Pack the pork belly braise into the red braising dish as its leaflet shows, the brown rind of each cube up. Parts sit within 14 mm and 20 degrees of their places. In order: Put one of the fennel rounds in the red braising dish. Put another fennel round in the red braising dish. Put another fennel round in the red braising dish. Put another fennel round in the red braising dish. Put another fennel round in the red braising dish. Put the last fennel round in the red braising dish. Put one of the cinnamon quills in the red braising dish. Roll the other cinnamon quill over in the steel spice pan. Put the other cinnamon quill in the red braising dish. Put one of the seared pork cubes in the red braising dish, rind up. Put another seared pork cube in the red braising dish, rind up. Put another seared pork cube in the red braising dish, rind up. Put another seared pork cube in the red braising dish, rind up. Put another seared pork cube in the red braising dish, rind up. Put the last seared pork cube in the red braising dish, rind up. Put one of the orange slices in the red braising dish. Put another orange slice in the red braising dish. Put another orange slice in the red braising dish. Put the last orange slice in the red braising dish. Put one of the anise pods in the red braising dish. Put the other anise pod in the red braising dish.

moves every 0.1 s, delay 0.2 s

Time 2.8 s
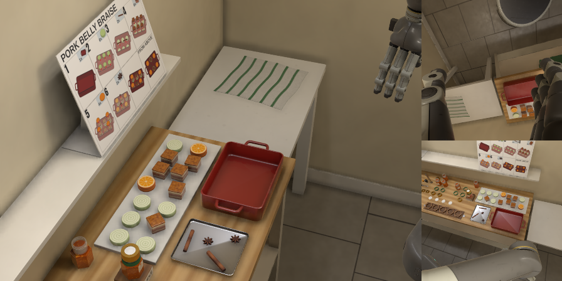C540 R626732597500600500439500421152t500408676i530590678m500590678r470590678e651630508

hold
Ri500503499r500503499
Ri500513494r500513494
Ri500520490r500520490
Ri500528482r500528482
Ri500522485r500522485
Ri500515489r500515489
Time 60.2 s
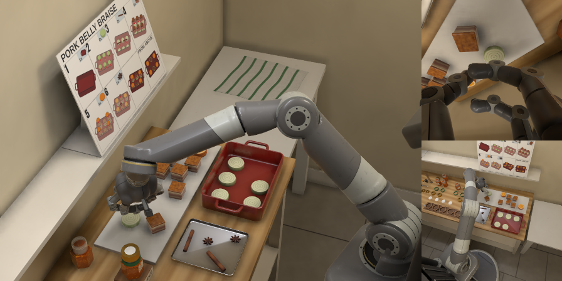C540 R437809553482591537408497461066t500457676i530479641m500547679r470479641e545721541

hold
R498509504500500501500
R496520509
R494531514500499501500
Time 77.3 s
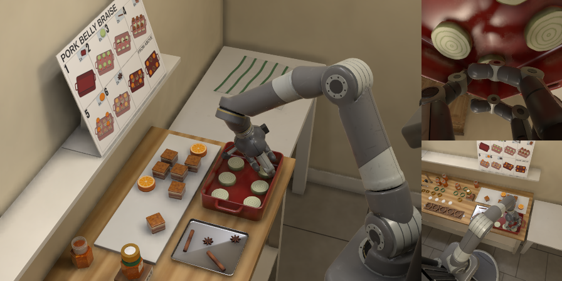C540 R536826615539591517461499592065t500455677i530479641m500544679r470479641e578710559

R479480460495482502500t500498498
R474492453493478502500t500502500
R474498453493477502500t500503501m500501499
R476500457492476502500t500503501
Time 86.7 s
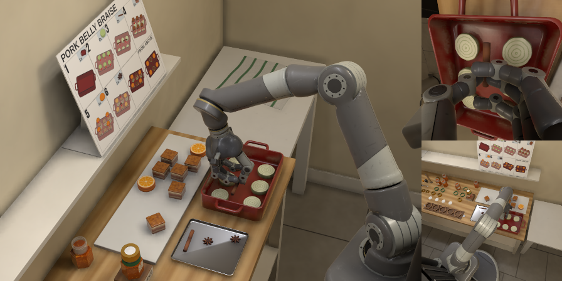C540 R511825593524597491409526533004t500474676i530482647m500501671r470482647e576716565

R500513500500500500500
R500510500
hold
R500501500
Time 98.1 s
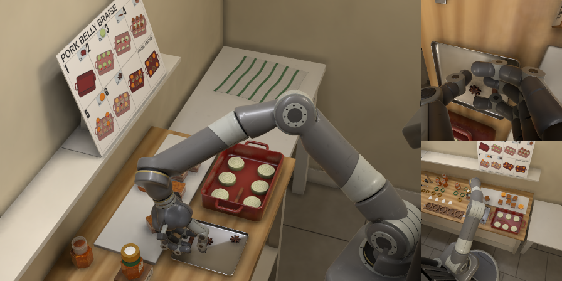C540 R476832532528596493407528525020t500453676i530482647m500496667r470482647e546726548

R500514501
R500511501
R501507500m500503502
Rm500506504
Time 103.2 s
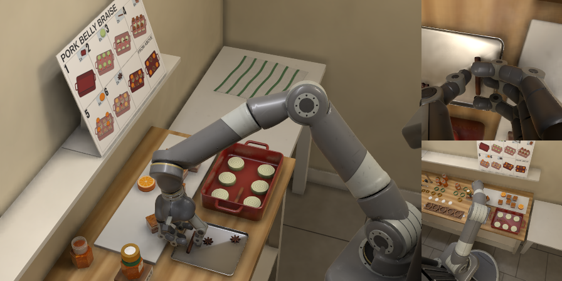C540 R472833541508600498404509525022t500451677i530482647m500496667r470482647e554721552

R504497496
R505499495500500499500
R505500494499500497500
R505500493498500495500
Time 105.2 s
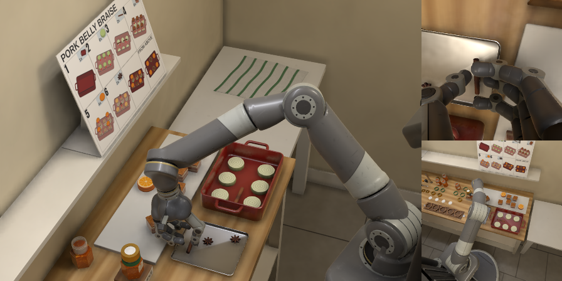C540 R469832541510599497404510526020t500453676i530482647m500496667r470482647e552723552

R498504502t500501500
Rt500503500
Rt500505499
Rt500506499
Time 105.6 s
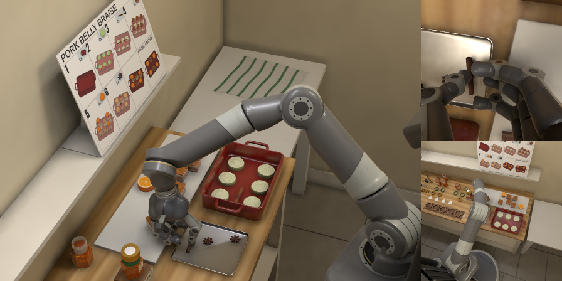C540 R467834542509600497404510526021t500452676i530482647m500496667r470482647e550724553

R500503500t500508499
R502502498t500507500
R505502496
R506502495t500503501
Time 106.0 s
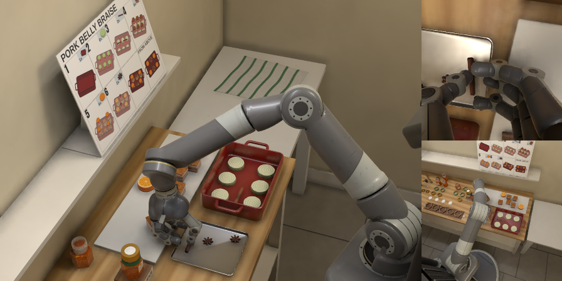C540 R468834542509600497404510526017t500455675i530482647m500496667r470482647e550724553

R506502494t500498502
R506502493t500493502
R506499494t500492501
R505495496t500496500
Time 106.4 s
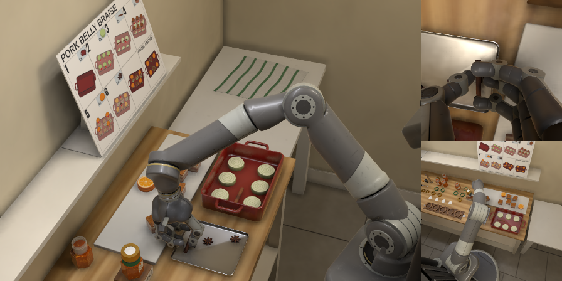C540 R470834540509600497404510526015t500458676i530482647m500496667r470482647e552723553

R502493498
R502494498t500500499
R503495497
R504497495
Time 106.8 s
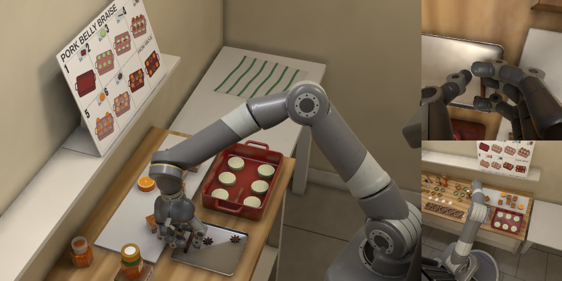C540 R471832538509600497404509526020t500453677i530482647m500496667r470482647e553721552

R505500494500500499500
R505501494499500497500
R504501495499500494500
R503501495498500492500
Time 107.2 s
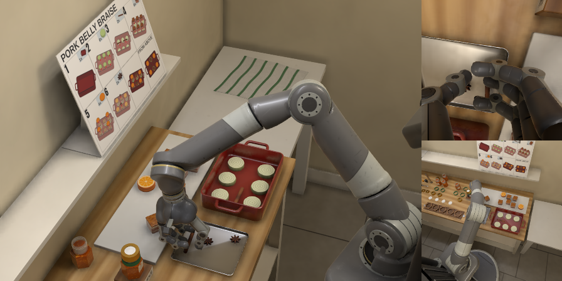C540 R473831536510599497404510526019t500453676i530482647m500496667r470482647e554719551

R504501494497500490500
R504501494497500490500
R504501494498500492500
R502501496499500495500
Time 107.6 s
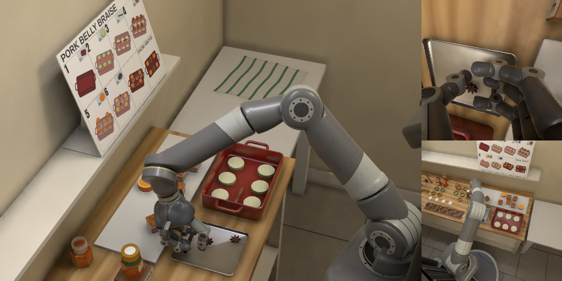C540 R475832534522597493406523526020t500453676i530482647m500496667r470482647e550723550

R501500499
hold
hold
R500505500
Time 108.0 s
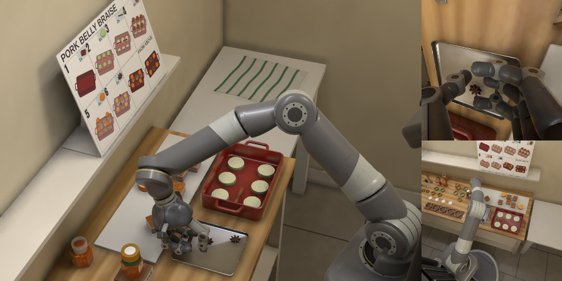C540 R476832532528596492408529525020t500453676i530482647m500496667r470482647e546726549

R500510500501500501500
R501512500
R501511500
R500507500
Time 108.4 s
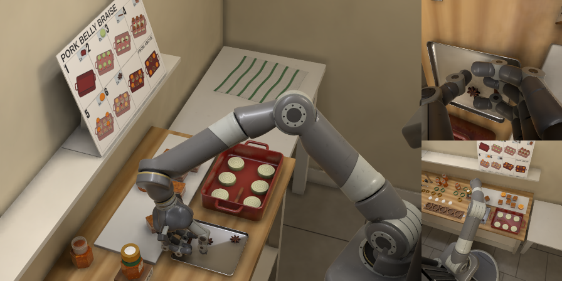C540 R476835532527596493408528525020t500453676i530482647m500496667r470482647e546726549

Rm500504503
Rm500506504
hold
hold
R501493501e502499503
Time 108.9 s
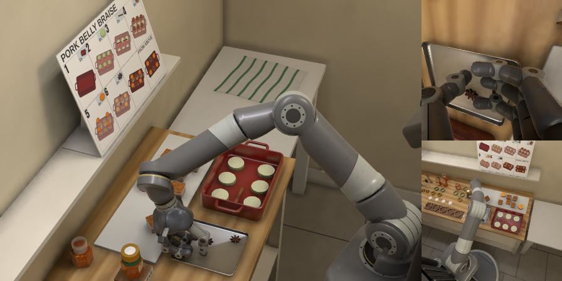C540 R476836532527596493407528526015t500453676i530482647m500492663r470482647e545727550

R499482503
R495469507m500504503
R492462510m500500501
R491467510m500499500
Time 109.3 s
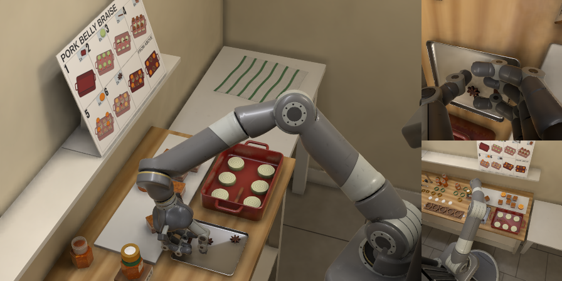C540 R476833533527596493407528525021t500453676i530482647m500497667r470482647e546726550

R493477508m500498499
R496488505
hold
hold
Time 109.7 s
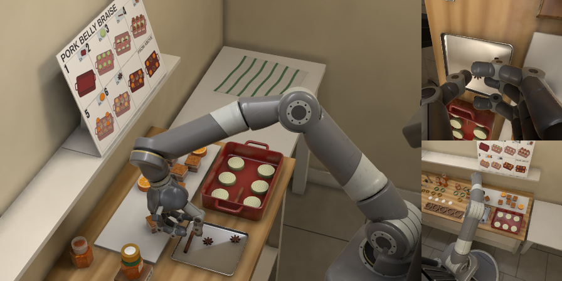C540 R473819537527596493407528526021t500453676i530482647m500497668r470482647e548723548

hold
R498502510
R497504521
R497509524
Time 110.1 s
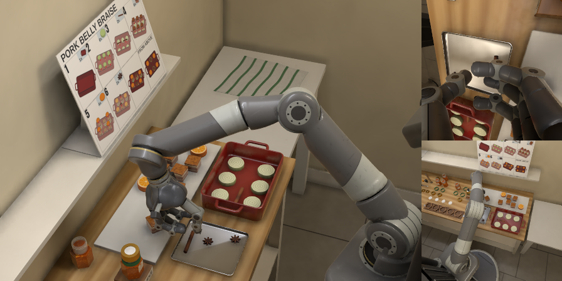C540 R472818538527596493407528525020t500453676i530482647m500496667r470482647e548723547

R498511519499499500500
R499508510
hold
R500500501
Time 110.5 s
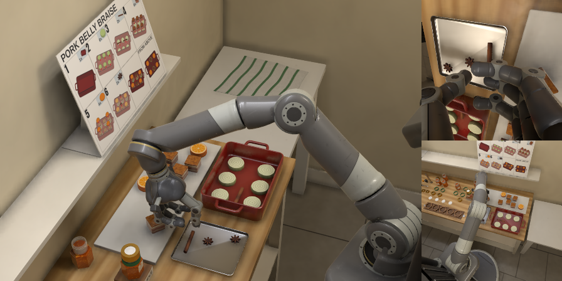C540 R471822547528596492407529525020t500453676i530482647m500496667r470482647e546726550

hold
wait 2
R497504498501500503500
R494510497503500507500
R493514497504500510500
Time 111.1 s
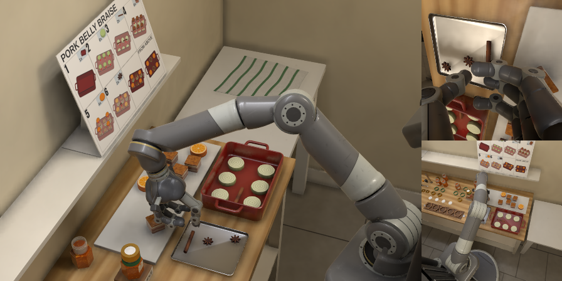C540 R471822547527596492407528525020t500453676i530482647m500496667r470482647e546727551

R493516496503500512500e513493507
R494516497502500510500
R495515498501500507500
R496513498
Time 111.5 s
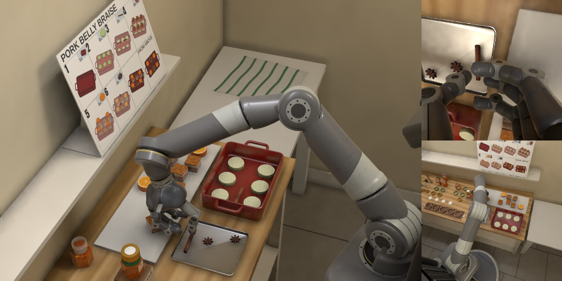C540 R468828546515599497404515526020t500453676i530482647m500496667r470482647e550724552

R499511499
hold
Rt500501500
R500503501t500502501
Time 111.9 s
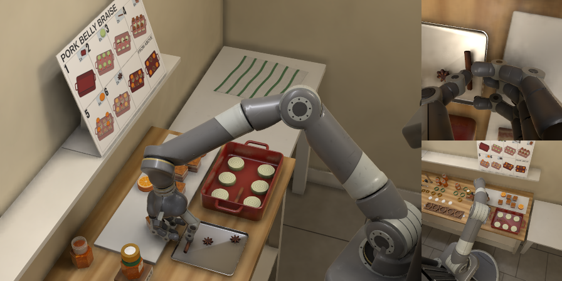C540 R466834545509600498404509526020t500453676i530482647m500496667r470482647e550725553

Rt500503501
R501502500t500504501
R503502498
R505502496501500501500t500504500
R506502495t500502500
R506503494t500498499
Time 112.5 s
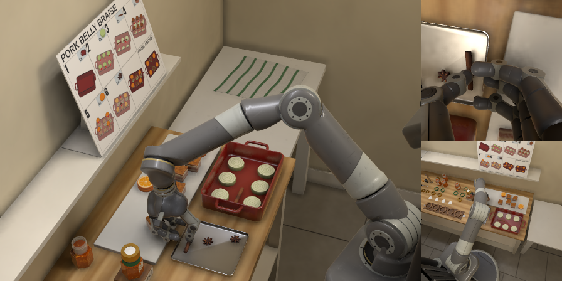C540 R466833545509600498404509526018t500455676i530482647m500496667r470482647e550725553

R506503494t500495499
R506502493t500492499
R506501493t500491500
R506499494
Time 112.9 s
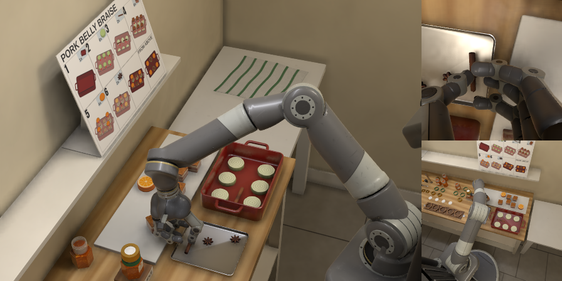C540 R469834543509600498404509526017t500456675i530482647m500496667r470482647e552723553

R505497496t500500501
R503494497t500503501
R502493498t500505501
R503494497
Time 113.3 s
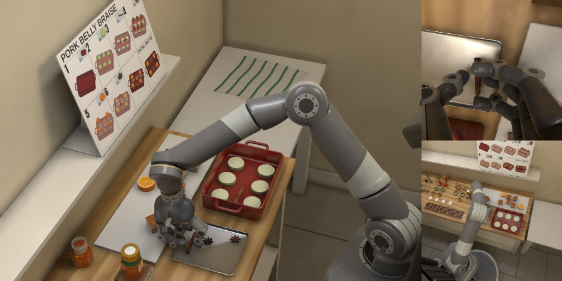C540 R471833540508600499404508526025t500448675i530482647m500496667r470482647e553721552

R504497496t500502500
R504499494
R504500494499500497500
R504500493498500494500
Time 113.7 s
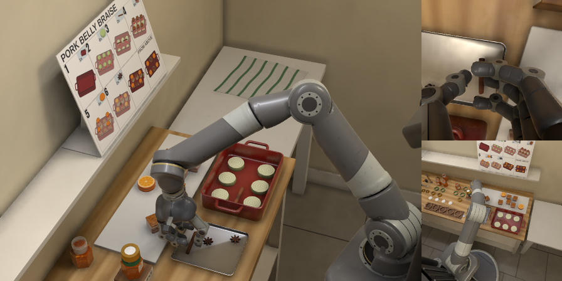C540 R473831539508600499404508526020t500453676i530482647m500496667r470482647e555719551

R504501494498500492500
R504501494498500490500
R503501494497500490500
R503501494497500491500
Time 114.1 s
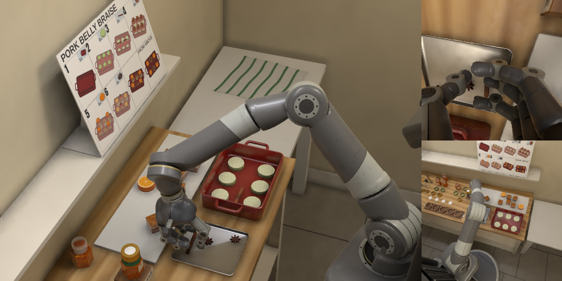C540 R475831536516599496405516525020t500453676i530482647m500496667r470482647e552721550

R502501497
hold
hold
hold
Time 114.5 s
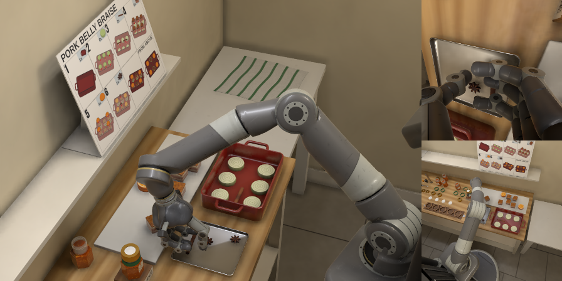C540 R476832533527596493407528525020t500453676i530482647m500496667r470482647e547725549

R494499505502500505500e505498504
R488499510503500510500
R485500514503500512500
R484502514503500512500
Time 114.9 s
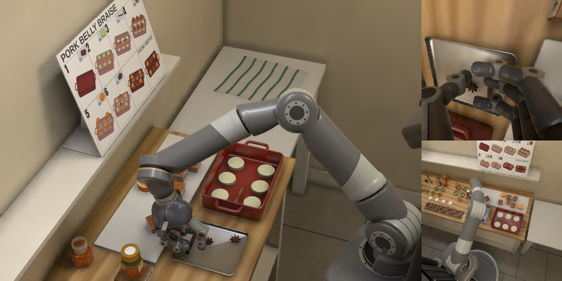C540 R474832535522597495406523525020t500453676i530482647m500496667r470482647e548725550

R487506511501500508500
R492507507
R496506504500500501500
hold
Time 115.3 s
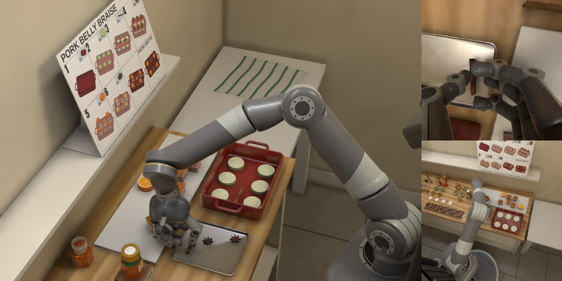C540 R468833540509600497404510526020t500453676i530482647m500496667r470482647e551723552

Rt500502500
Rt500504500
Rt500505500
R503502498t500506500
R505502496t500506500
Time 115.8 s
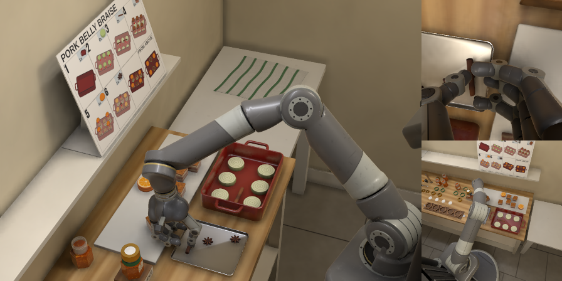C540 R467834541509600497404510526020t500452676i530482647m500496667r470482647e550724552

R507501494t500505500
R507501493t500502500
R506500494t500498501
R506497496t500495501
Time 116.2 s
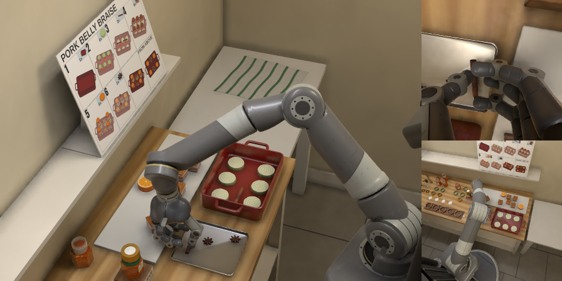C540 R469834539509600498404509525015t500457676i530482647m500496667r470482647e551723552

R504494497t500495500
R502492498
R503494496
R505498494
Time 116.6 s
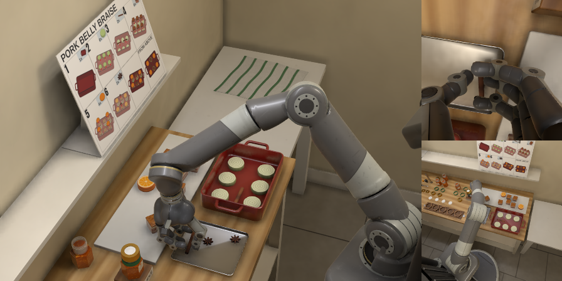C540 R471833537508600498404509526018t500455676i530482647m500496667r470482647e553721551

R505500493500500498500
R504500493499500495500
R504500493498500492500
R504501494497500490500
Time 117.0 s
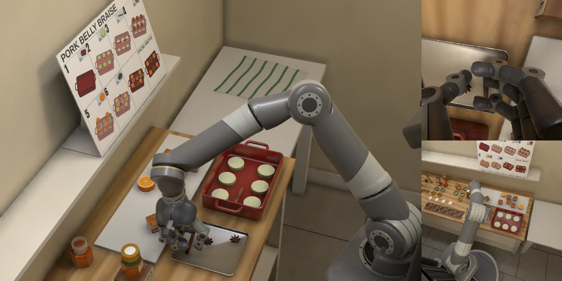C540 R473831535510600498404510526020t500453676i530482647m500496667r470482647e554719550

R504501493497500490500
R504501493498500491500
R502500496499500494500
hold
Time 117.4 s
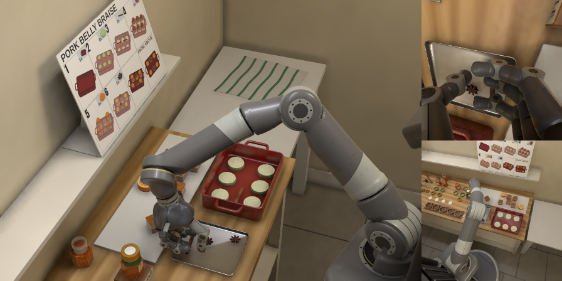C540 R475831532523597494406524525020t500453676i530482647m500496667r470482647e548724549

hold
hold
R501506499
R501512500
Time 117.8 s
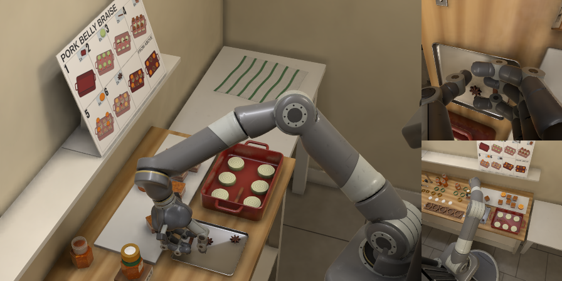C540 R476831531528596493407529525020t500453676i530482647m500496667r470482647e546726548

R500513500
R500511500
hold
R501504500m500505503e501503505
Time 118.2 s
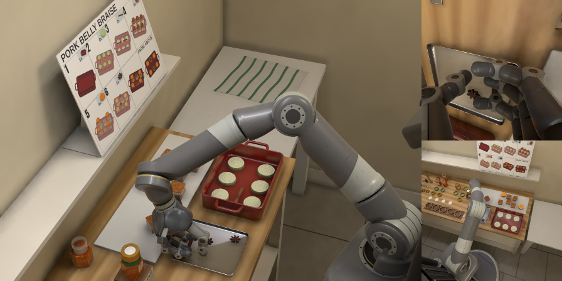C540 R476835531528596493407529525019t500453676i530482647m500495666r470482647e545727549

Rm500506504e501502505
R501503501
hold
R501501501
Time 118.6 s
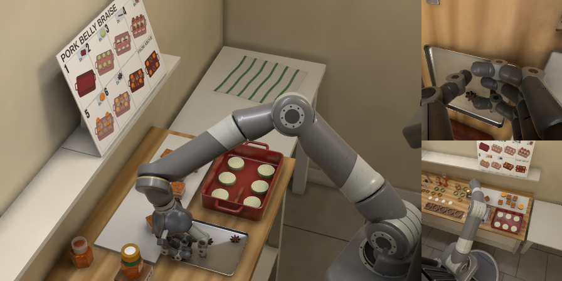C540 R476836531528596493407528525016t500453676i530482647m500492664r470482647e545728550

R500493501
R499481503m500506504
R495468507m500504503
R492462510m500500501
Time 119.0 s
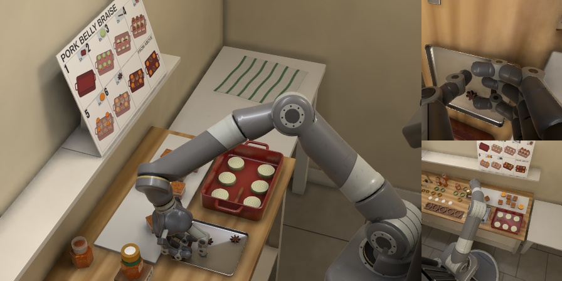C540 R476835531528596493407529525019t500453676i530482647m500495666r470482647e545727550

R491467510m500499499
R492477508500499500500m500498498
R495489505
R499497502500500500500
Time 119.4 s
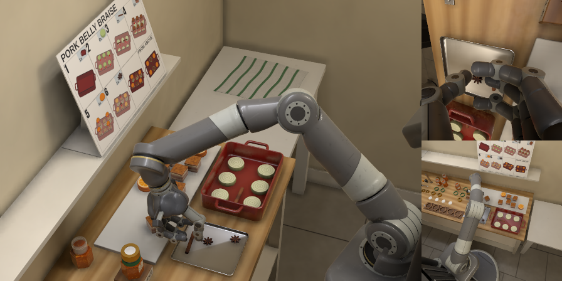C540 R473821534527596493407528525021t500453676i530482647m500498668r470482647e547723547

hold
hold
R501500500500505500500
R502500499500512500500
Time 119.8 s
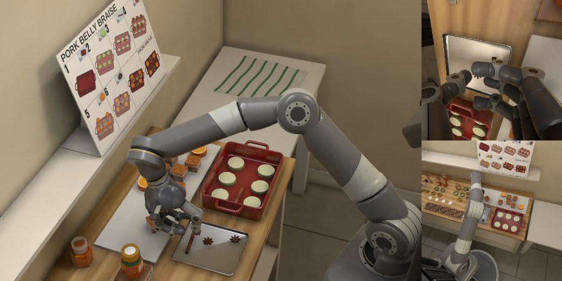C540 R472818536527596493407528524020t500453676i530482647m500497667r470482647e547723547

R504500500500518500500
R504500499500523500500e509496507
R505500499500526500500e511495508
R505500499500527500500
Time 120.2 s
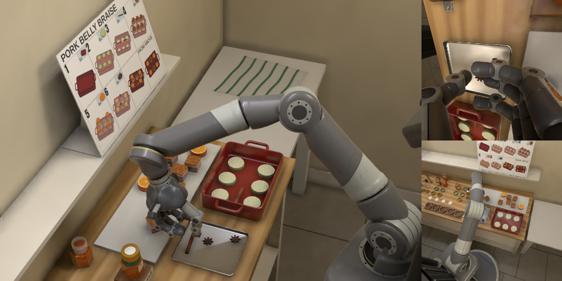C540 R473818535526596489412528539020t500453676i530482647m500497667r470482647e549722548

R504499499500528500500
R504500499500528500500
R505501500499527500500
R505500500499527501500
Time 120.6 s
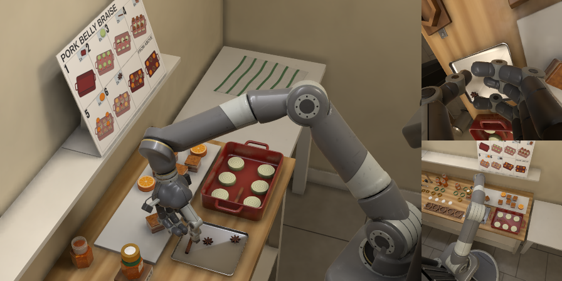C540 R474818535519596480436528571020t500453676i530482647m500497667r470482647e554719550

R504500499500528501500
R504500498500528500500
R504500499500528500500e516488496
R504500500500528500500
